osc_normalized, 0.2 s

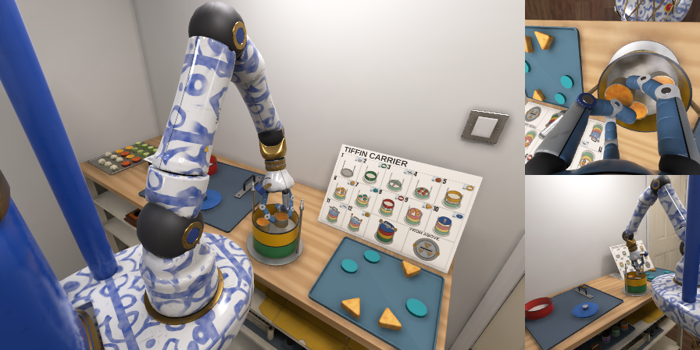R 395 62 148, -7 -31 -95, 19 93 -32, 41, tips 0 23 110, 25 16 147, -30 13 148. Base. Camera -42 -384 648, 55 68 -50, 78 -63 0

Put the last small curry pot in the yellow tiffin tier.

[-0.006, -0.011, -0.021, -0.003, -0.009, 0.000, 0.63, 0.000, 0.000, 0.000, 0.000, 0.000, 0.000, 0.000, 0.000, 0.000, 0.000, 0.000, 0.000]
